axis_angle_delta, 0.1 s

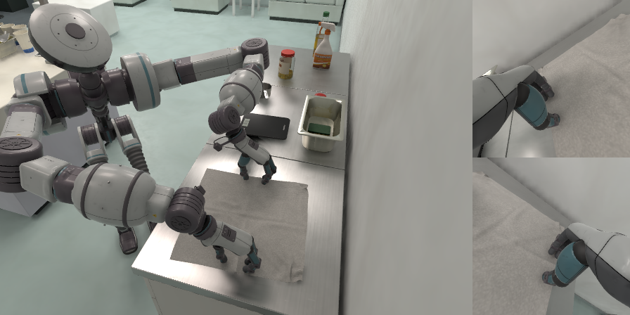R 916 205 21, 0 1 -100, 65 76 0, 48, tips 21 24 153, 30 92 155, 6 92 155. L 654 427 20, 1 0 -100, -65 -76 -1, 47, tips 21 -25 153, 30 -92 155, 6 -92 154. Camera 1319 -6 805, -67 36 -66, 47 88 0

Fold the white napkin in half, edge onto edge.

right position: 0.1 0.0 -0.8; rotation: -0.50 0.85 0.16 0.2; gripper: 4.9; thumb: 0.0 -0.1 -0.1; index: 0.0 0.0 0.0; middle: 0.0 0.0 0.0
left position: 0.1 0.1 -0.6; rotation: -0.20 0.98 -0.02 0.3; gripper: 4.9; thumb: 0.1 0.1 0.1; index: 0.0 0.0 0.0; middle: 0.0 0.0 0.0
